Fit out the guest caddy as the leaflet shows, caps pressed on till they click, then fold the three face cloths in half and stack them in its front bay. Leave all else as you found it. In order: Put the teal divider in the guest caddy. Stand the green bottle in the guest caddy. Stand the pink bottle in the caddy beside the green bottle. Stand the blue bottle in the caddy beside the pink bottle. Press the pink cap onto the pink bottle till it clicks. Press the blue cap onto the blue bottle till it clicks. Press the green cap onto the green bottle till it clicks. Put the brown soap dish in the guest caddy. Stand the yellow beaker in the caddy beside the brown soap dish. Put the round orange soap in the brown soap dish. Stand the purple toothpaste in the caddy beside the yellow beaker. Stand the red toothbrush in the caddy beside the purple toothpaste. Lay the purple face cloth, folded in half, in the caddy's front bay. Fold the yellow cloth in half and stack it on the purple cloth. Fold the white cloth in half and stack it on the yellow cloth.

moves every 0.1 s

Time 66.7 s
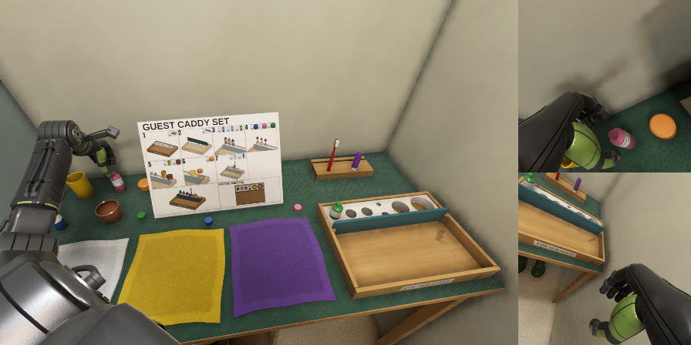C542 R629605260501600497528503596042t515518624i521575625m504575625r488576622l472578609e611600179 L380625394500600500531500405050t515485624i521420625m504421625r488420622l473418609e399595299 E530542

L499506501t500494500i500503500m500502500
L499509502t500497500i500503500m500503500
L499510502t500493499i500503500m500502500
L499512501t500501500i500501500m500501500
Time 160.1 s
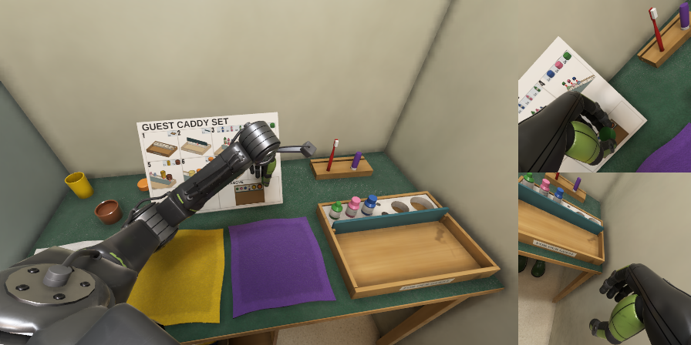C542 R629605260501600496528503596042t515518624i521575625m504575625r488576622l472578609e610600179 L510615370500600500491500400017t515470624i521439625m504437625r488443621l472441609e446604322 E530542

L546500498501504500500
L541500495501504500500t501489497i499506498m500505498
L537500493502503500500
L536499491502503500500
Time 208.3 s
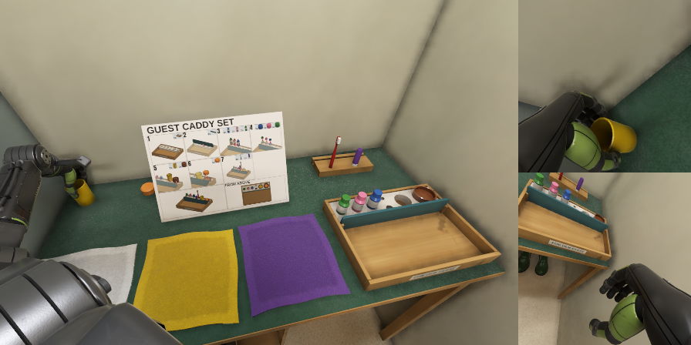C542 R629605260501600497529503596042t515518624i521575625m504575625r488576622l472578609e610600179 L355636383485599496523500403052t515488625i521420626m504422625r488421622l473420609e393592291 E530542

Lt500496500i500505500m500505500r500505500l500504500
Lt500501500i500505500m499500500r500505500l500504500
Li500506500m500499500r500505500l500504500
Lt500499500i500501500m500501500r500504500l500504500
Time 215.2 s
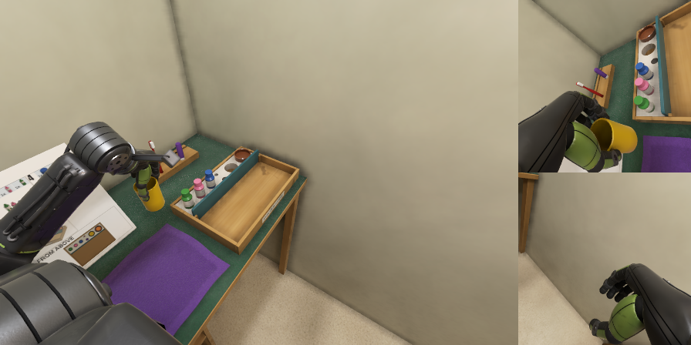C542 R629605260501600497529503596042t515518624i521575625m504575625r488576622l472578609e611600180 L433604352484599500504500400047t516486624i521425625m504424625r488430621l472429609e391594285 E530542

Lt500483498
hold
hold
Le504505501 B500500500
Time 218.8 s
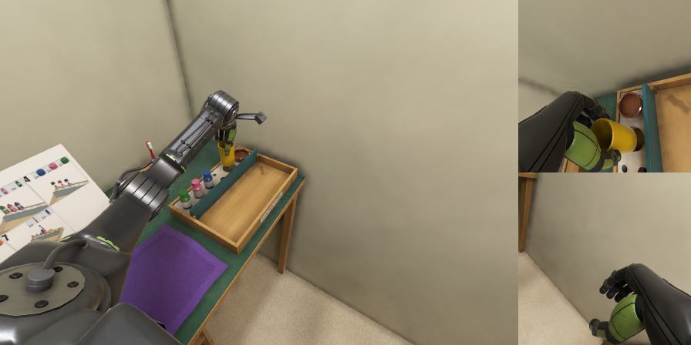C542 R629605260501600497529503596042t515518624i521575625m504575625r488576622l472578609e610600179 L476618414484599499499498400047t515486625i521426626m504424625r487430621l472429609e440590330 E530542

L500514499
L499510499
L499505499t502482497m500507498
hold
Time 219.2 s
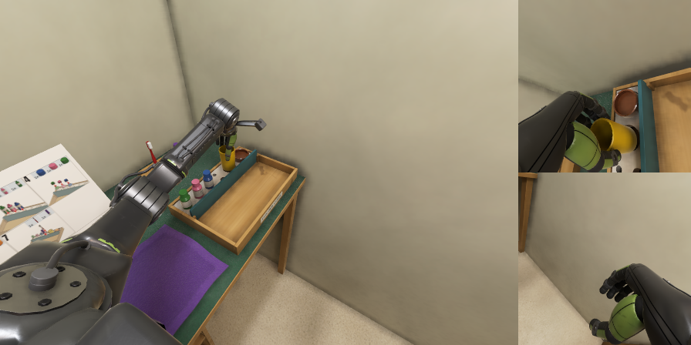C542 R629605260501600497529503596042t515518624i521575625m504575625r488576622l472578609e610600179 L476624414484599499499498400047t516486624i521425626m504424625r488430621l472429609e440592329 E530542

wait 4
L499498499
hold
hold
Lt500483497
hold
hold
L500499500
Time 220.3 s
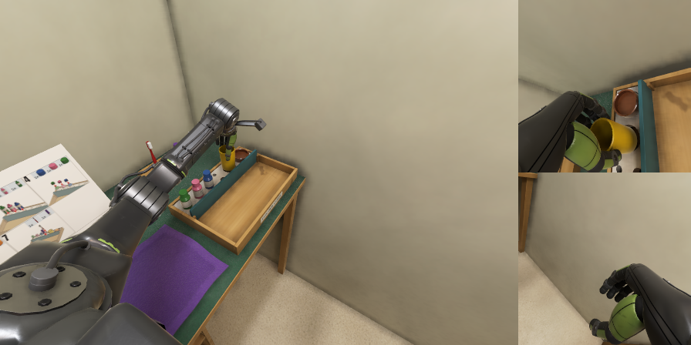C542 R629605260501600497529503596042t515518624i521575625m504575625r488576622l472578609e610600179 L476624414484599499499499400047t516486624i521425626m504424625r488430621l472429609e439592329 E530542

L501501502500500499500
L501502502
L500502501
L500503500
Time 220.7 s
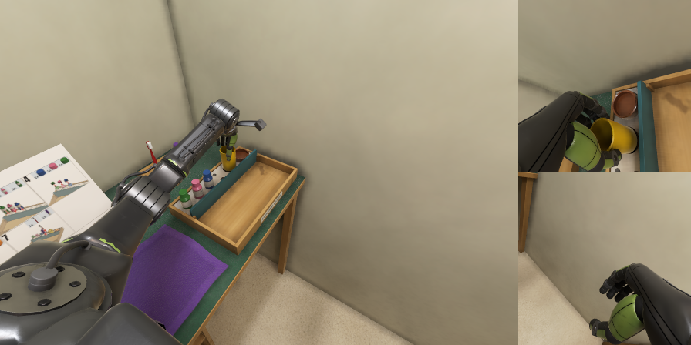C542 R629605260501600496529503596042t515518624i521575625m504575625r488576622l472578609e610600179 L476625415485599499499498400047t516486624i521425626m504424625r488430621l472429609e440592329 E530542

L500505499
L499505499t499483498m500506499
L499505499
L500505499
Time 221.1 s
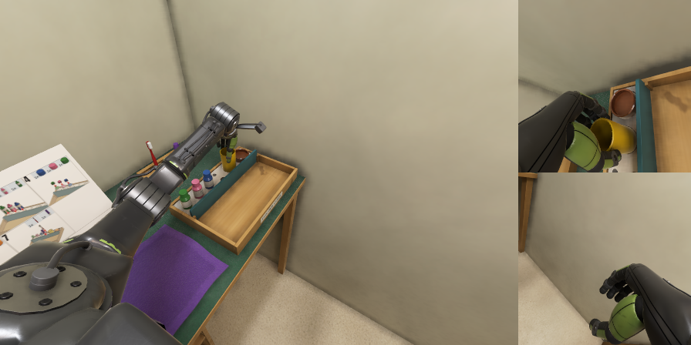C542 R629605260501600497529503596042t515518624i521575625m504575625r488576622l472578609e610600179 L476627415485599499499498400047t515486624i521425626m504424625r488430621l472429609e440593329 E530542

L500504499
L499504499
L499504499
L500505499
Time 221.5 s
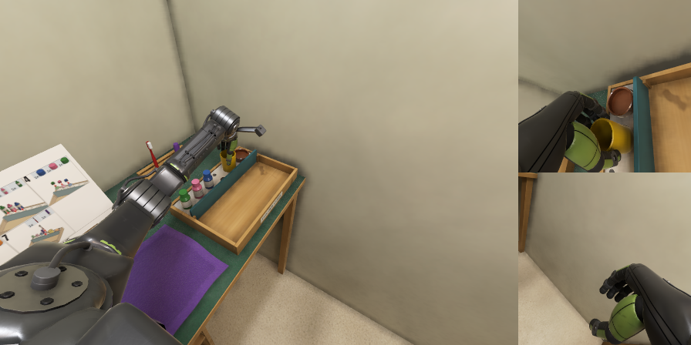C542 R629605260501600497529503596042t515518624i521575625m504575625r488576622l472578609e610600179 L476630415485599499499498400047t515486624i521425626m504424625r487430621l472429609e440594328 E530542

L500504499
L499504499
L499505500
L499505500
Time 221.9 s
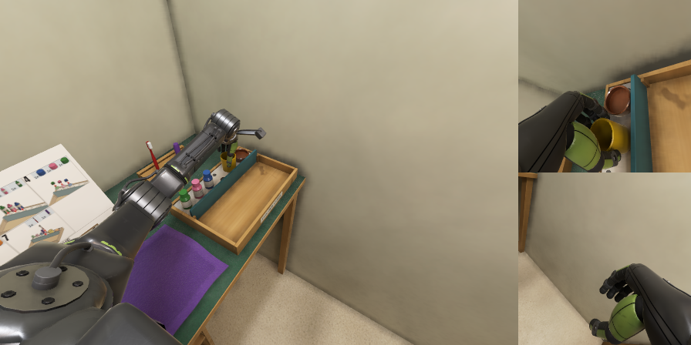C542 R629605260501600497529503596042t515518624i521575625m504575625r488576622l472578609e610600179 L476632415485599499499498400047t515486624i521425626m504424625r487430621l472429609e441595328 E530542

L499504499
hold
hold
L499501499499500500500
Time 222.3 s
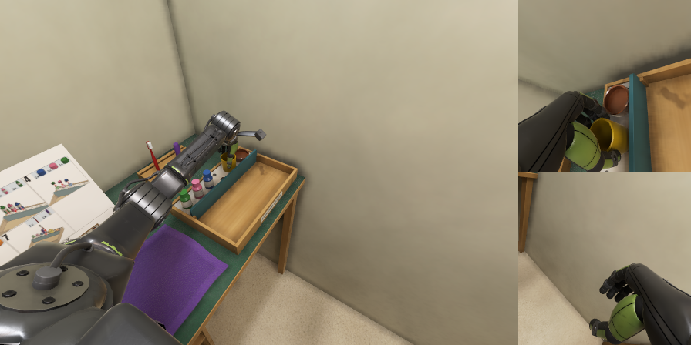C542 R629605260501600497529503596042t515518624i521575625m504575625r488576622l472578609e610600179 L476633415485599499499499400047t515486624i521426626m504424625r487430621l472429609e441595328 E530542

hold
Lt500487499i499507499m500505499
Lt500496500i500502500m500502500r500501500
Lt500501500i500499500m500499500r500499500l500499500
Lt500503500i500497500m500497500r500496500l500496500
L499501499t500505500i500495500m500495500r500494500l500494500
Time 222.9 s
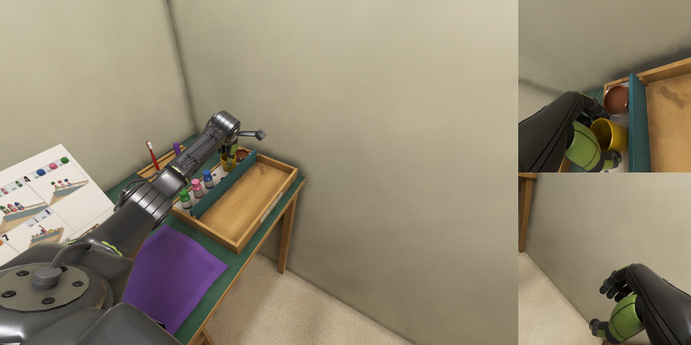C542 R629605260501600497529503596042t515518624i521575625m504575625r488576622l472578609e610600179 L476633415485599498499498400052t515489625i521423626m504422626r487428622l472427609e441595328 E530542

Lt500507500i500488500m500491500r500487500l501486500
Lt500503500i500491500m500493500r500487500
Li500495500m500496500r500491500
Lt500498500l500496500
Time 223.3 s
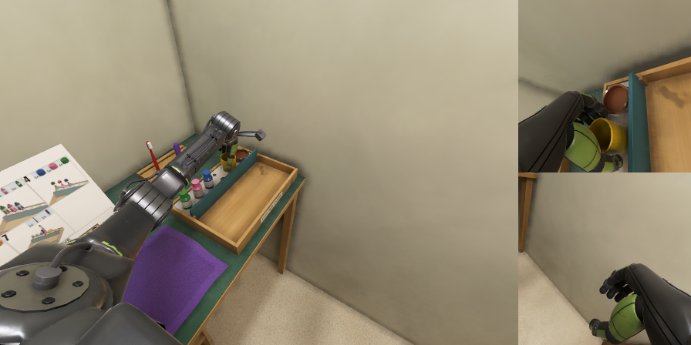C542 R629605260501600497529503596042t515518624i521575625m504575625r488576622l472578609e610600179 L476633415485599498499498400064t515493625i521414626m503414626r487415622l473414609e441595328 E530542

hold
hold
L499495499l499499500
L499489499l499498499
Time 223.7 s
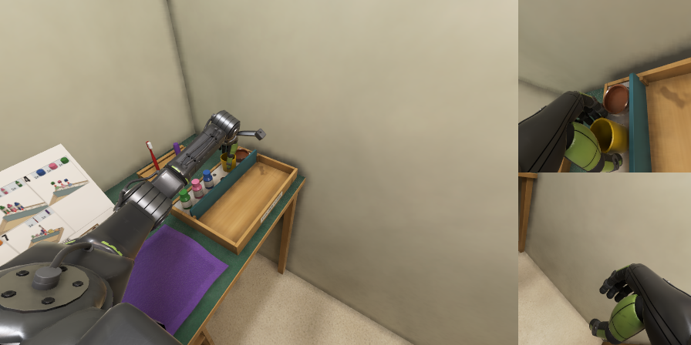C542 R629605260501600496529503596042t515518624i521575625m504575625r488576622l472578609e610600179 L476632415485599498499498400063t515492625i521414626m503414626r487415622l472412609e441595328 E530542

L500480499
L500473499
L498468497l500498499
L494468492l500498499
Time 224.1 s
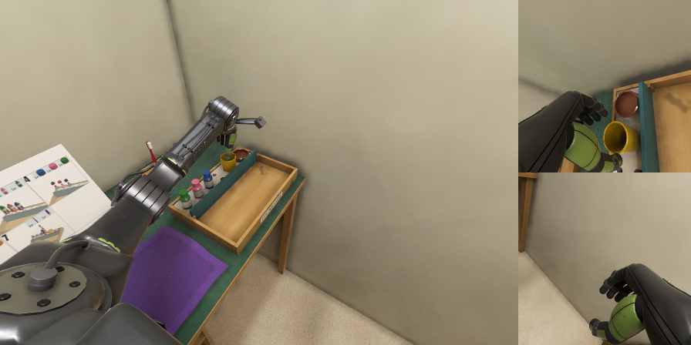C542 R629605260501600496529503596042t515518624i521575625m504575625r488576622l472578609e610600179 L475621414485599498499498400063t515492625i521414626m503414626r487415622l473414610e440592329 E530542

L486475481500500499500l500498499
L478484471500500498500l499497499
L471492462500500497500l499497499
L468497457500500496500
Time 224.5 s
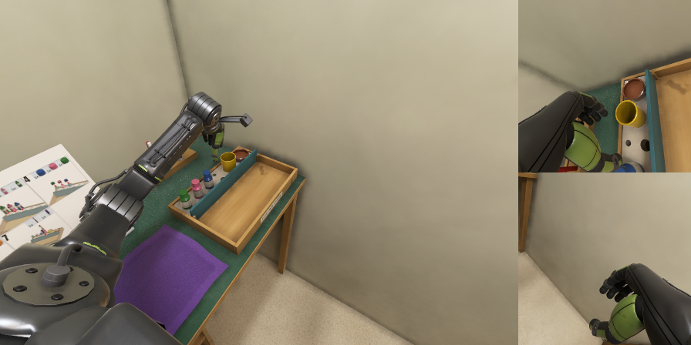C542 R629605260501600497529503596042t515518624i521575625m504575625r488576622l472578609e610600179 L466615401488599499499499400062t515492625i521414626m503414626r487415622l473415610e427593324 E530542

L467499455500500497500
L467499455500500497500
L468499455499500497500
L469499455499500497500e461498461
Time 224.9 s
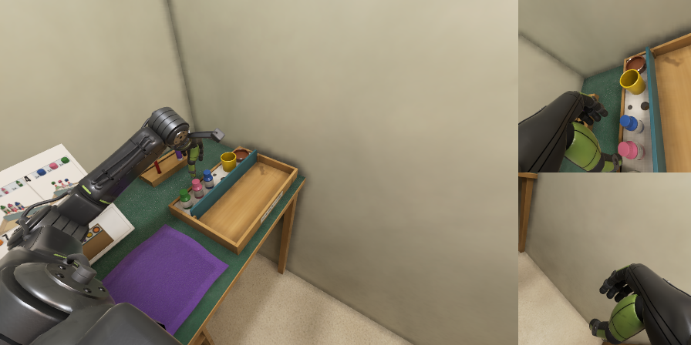C542 R629605260501600497529503596042t515518624i521575625m504575625r488576622l472578609e610600179 L452615383493600500498500400062t515492625i521414626m503414626r487415622l473415610e406593310 E530542

L469499455499500497500e470506457
L469500455499500497500e477513453
L469500457499500497500
L470500459499500498500
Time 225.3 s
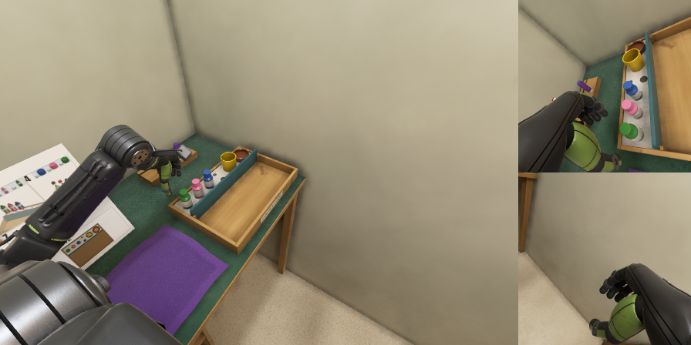C542 R629605260501600497529503596042t515518624i521575625m504575625r488576622l472578609e611600179 L440614364498600500498500400062t515492625i521414626m503414626r487415622l473415610e396598290 E530542

L474500465500500498500
L479500472
L485500482499499499500
L492500489
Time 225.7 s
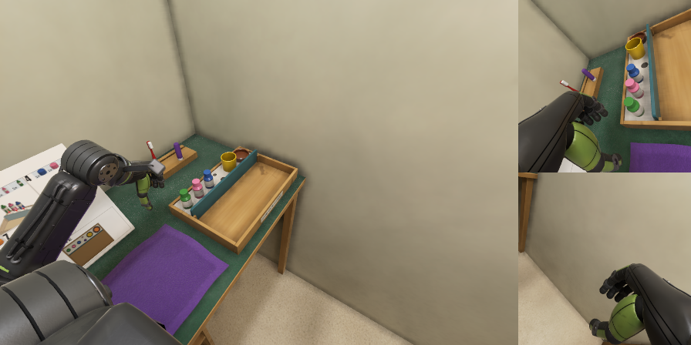C542 R629605260501600497529503596042t515518624i521575625m504575625r488576622l472578609e611600180 L432614354500600500499500400062t515492625i521414626m503414626r487415622l473415610e396604276 E530542

L497500495
hold
L499500500
hold
hold
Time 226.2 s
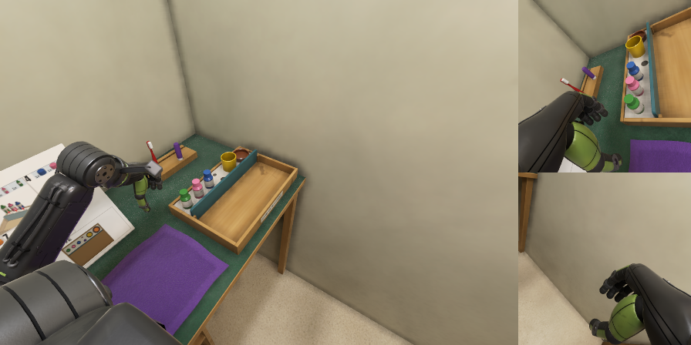C542 R629605260501600497529503596042t515518624i521575625m504575625r488576622l472578609e611600179 L431614353500600500499500400062t515492625i521414626m503414626r487415622l473415610e396604274 E530542

B501500506
B502499516
B503498529
B505498540
